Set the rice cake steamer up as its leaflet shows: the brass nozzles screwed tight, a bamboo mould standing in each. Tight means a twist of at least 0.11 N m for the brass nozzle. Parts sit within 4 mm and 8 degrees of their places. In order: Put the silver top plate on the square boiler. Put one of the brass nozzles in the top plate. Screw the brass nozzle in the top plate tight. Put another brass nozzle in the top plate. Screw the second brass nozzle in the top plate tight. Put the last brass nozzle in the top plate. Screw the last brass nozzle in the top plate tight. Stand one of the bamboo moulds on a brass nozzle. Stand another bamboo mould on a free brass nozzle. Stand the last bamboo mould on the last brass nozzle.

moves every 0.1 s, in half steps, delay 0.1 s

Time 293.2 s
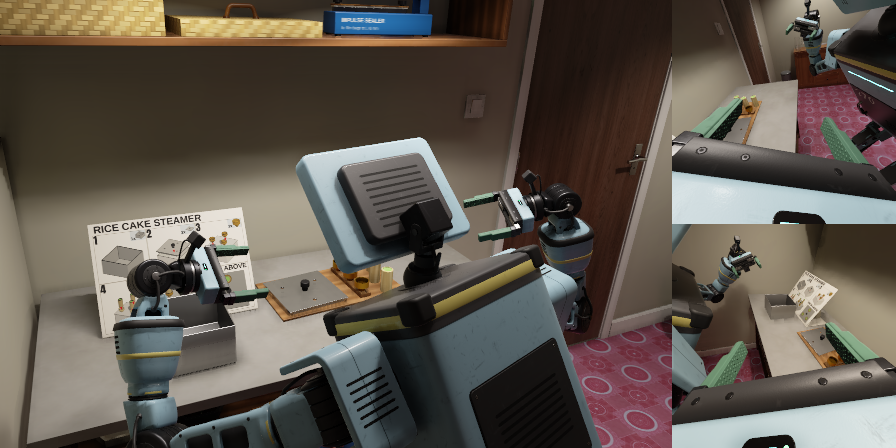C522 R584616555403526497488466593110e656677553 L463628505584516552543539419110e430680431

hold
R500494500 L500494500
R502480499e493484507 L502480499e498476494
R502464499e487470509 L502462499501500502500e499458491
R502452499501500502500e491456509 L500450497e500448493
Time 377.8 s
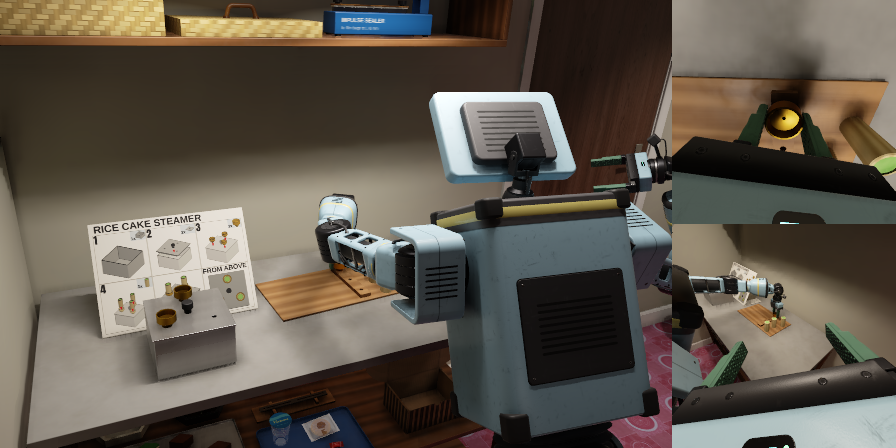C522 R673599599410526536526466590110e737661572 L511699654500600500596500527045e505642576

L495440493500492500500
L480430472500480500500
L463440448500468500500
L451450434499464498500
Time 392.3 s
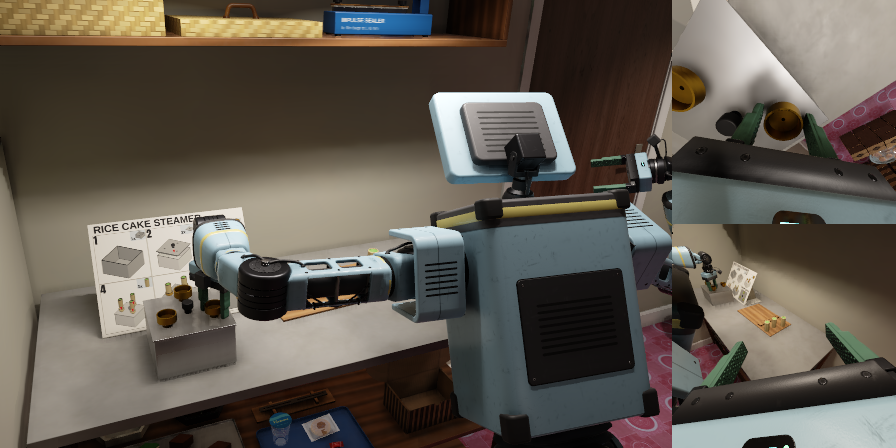C522 R673599599410526536526466590110e737661572 L431676541500600500590500456055e470621474

L501500502501392502500e498504501
L500500500501392502500
L498500501498394501500
L499502498498394501500
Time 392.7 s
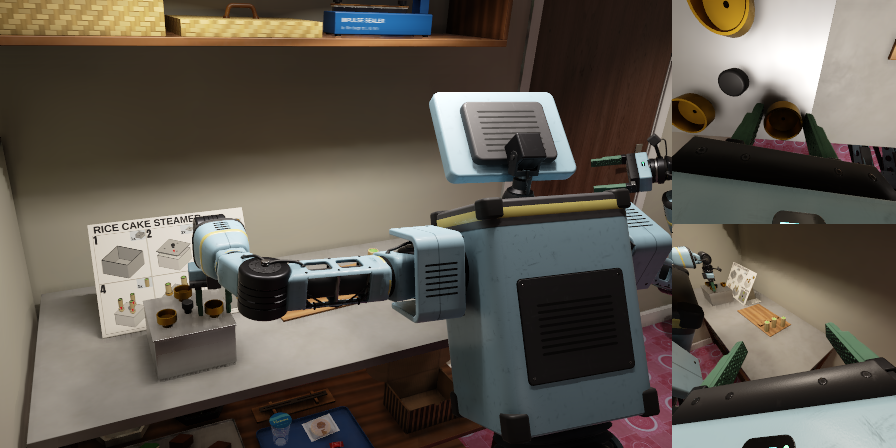C522 R673599599410526536526466590110e737661572 L431676541500600500593500537055e470621474

L500500500501394502500
L500498500501392502500e500502500
L500500500500392500500
L500500500500394500500
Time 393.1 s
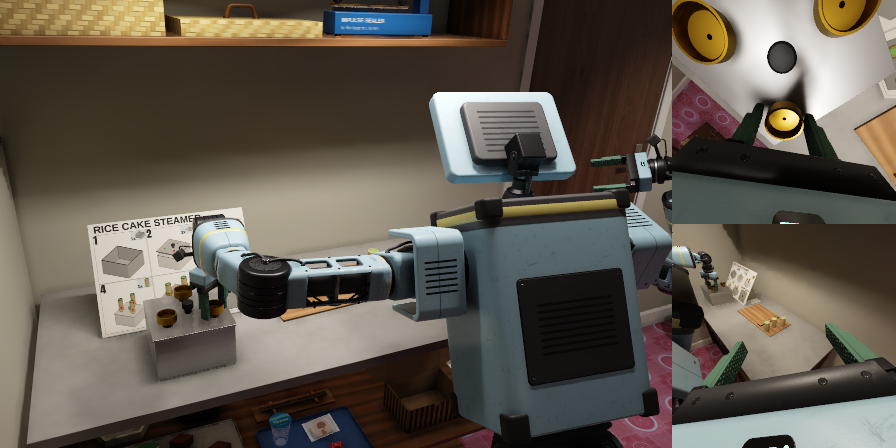C522 R673599599410526536526466590110e737661572 L431676541500600499537501593055e470620474

L500500500500394503500e498504501
L500500500500394503500
L501500502500394500500
L502502499500392500500
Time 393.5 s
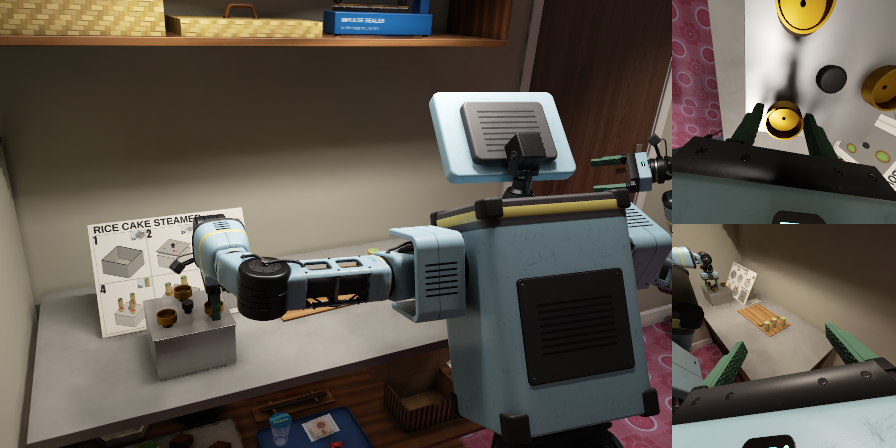C522 R673599599410526536526466590110e737661572 L431676541500600499458500591055e470621474

L500500500501392502500
L500500500501394502500e500500500
L500500500500394500500
L500500500500400500492
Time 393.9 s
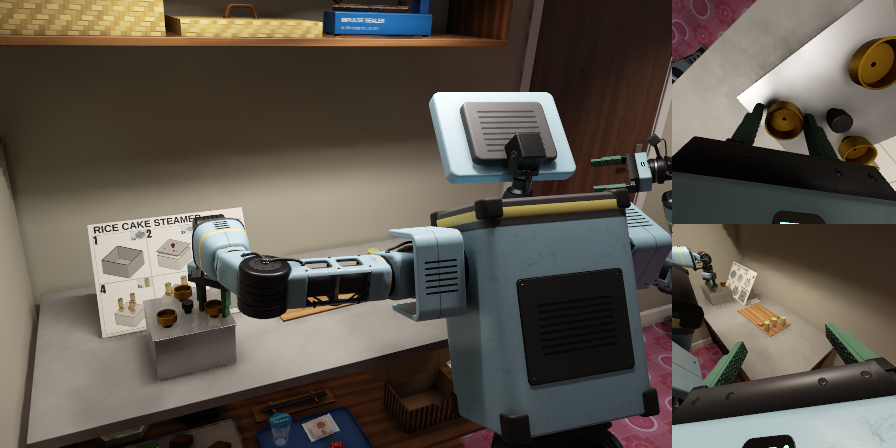C522 R673599599410526536526466590110e737661572 L431676541500600500405500531055e470620474

L500500500500442500500
L500500500500492500500
L500500500500546500492e498506501
L500500500500588500500
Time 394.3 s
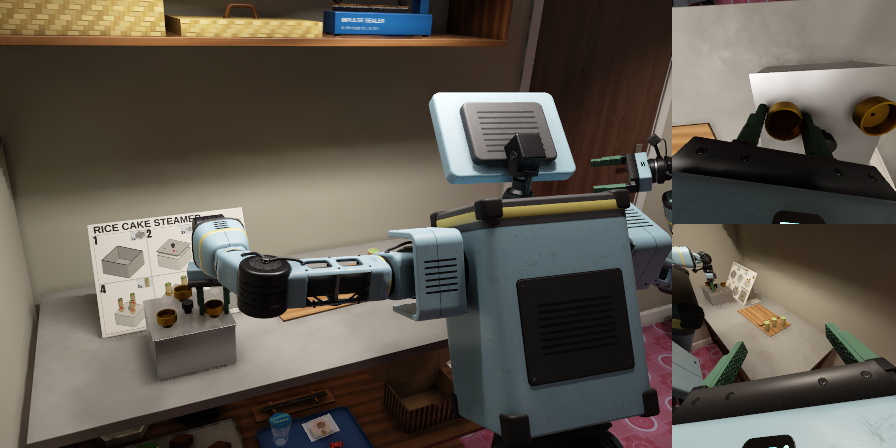C522 R673599599410526536526466590110e737661572 L431676541500600500401500488047e470620474

L500500500500606500500
L500500500499608498500
L500500500499606498492e500504500
L500500500499608498500
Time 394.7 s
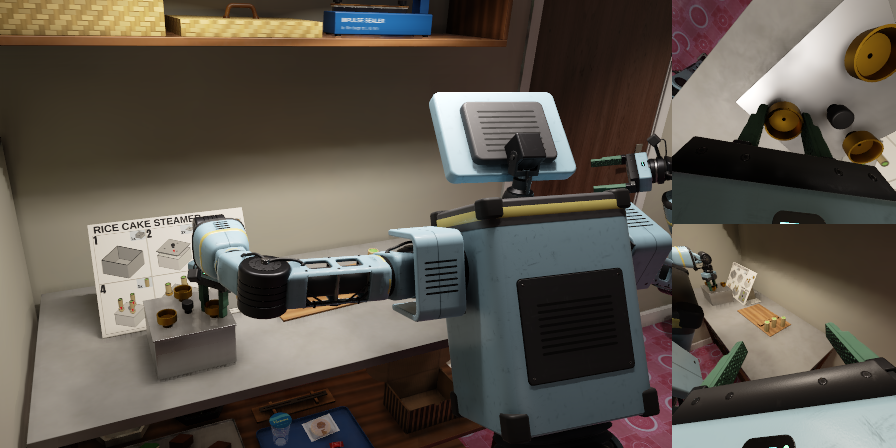C522 R673599599410526536526466590110e737661572 L431676541500600500413500549046e470620474

L500500500499608498500
L500500500499606498500
L500500500499606498500e498508501
L500500500498608497500
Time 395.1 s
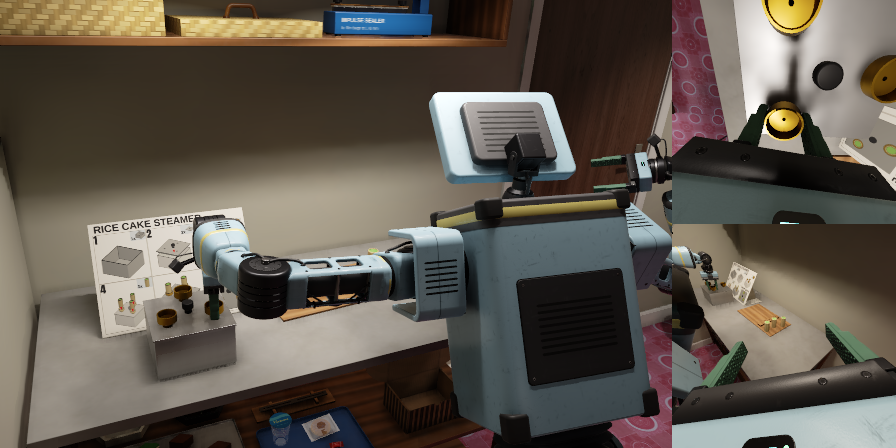C522 R673599599410526536526466590110e737661572 L431676541499600500485500599046e470620474

L500500500498608497500
L500500500499608498500
L500500500499608498500
L500500500499608498500
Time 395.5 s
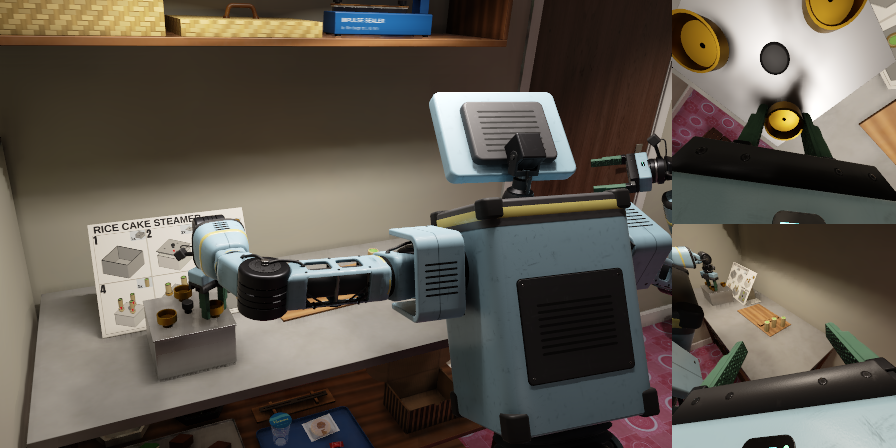C522 R673599599410526536526466590110e737661572 L431676541500600500563500578046e470620474

L500500500500606500500e500502500
L500500500500606500500
L500500500500608500500
L500500500500606500500
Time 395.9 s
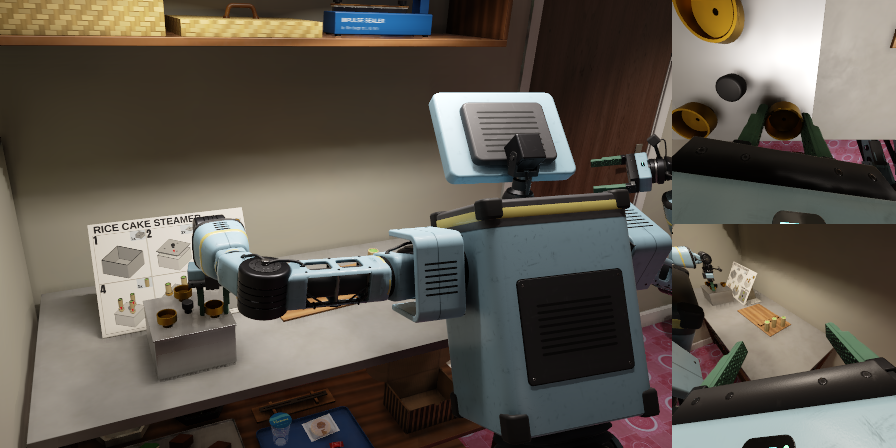C522 R673599599410526536526466590110e737661572 L431676541500600500600500507046e470620474

L500500500499608498500e498508501
L500500500499608498500
L500500500499608498500
L500500500499606498500
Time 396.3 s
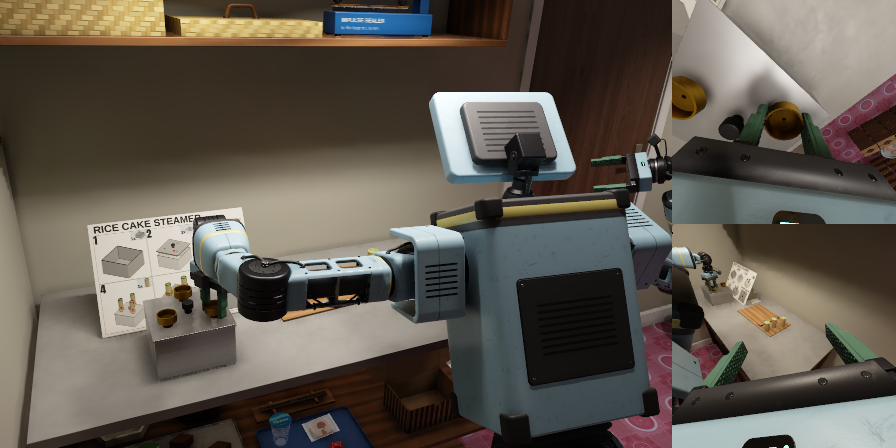C522 R673599599410526536526466590110e737661572 L431676541499600500573501432046e470621474

L500500500499606498500
L500500500498608497500
L500500500498608497500e498506504
L500500500499606498500
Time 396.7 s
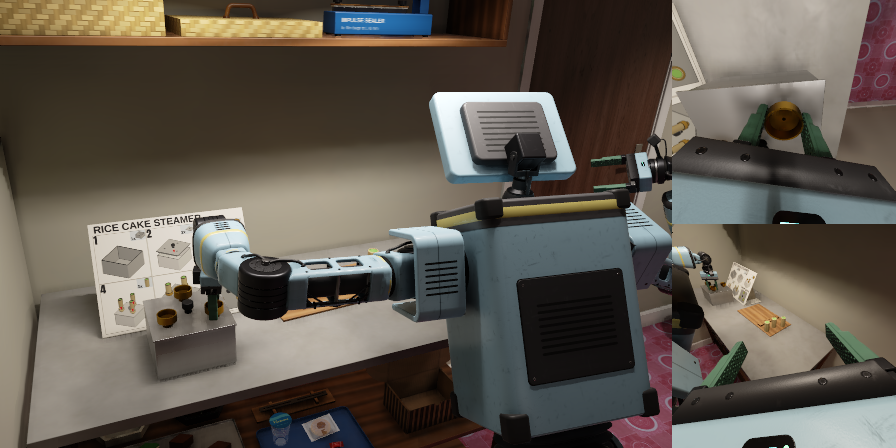C522 R673599599410526536526466590110e737661572 L431676541500600501501501400046e470620474

L500500500497606500500
L500500500497600500500
L500500500499562498500
hold
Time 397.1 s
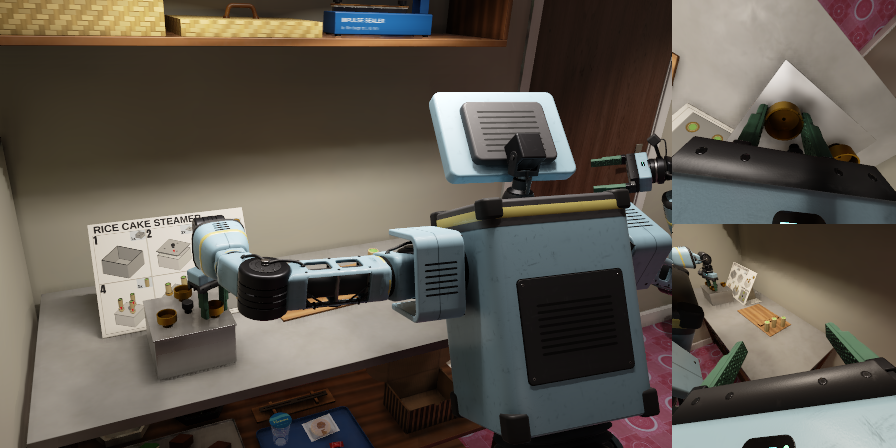C522 R673599599410526536526466590110e737661572 L431676541500600500436500424046e470620474

hold
hold
L500500500498498501510
L500500500498488501500
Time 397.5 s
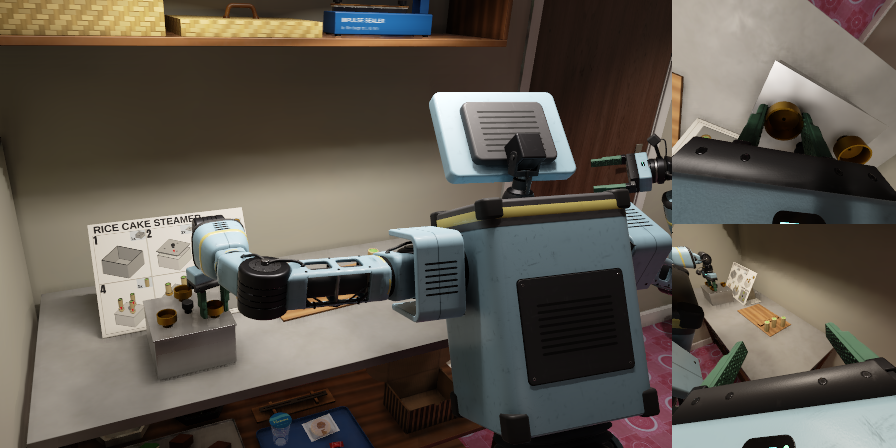C522 R673599599410526536526466590110e737661572 L431676541501600500423500436046e470620474

L500500500500452500500e498508501
L500500500500416500500
L500500500501400502500
L502502499498398501500
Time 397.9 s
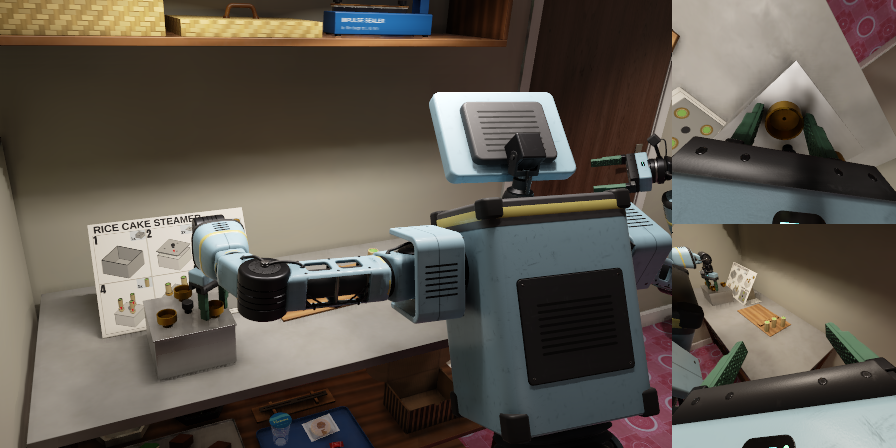C522 R673599599410526536526466590110e737661572 L431676541500600500458500409056e470621474

L500500500498396501500
L498500501501398502500
L500500500501398502500e500506497
L502498499501398502500
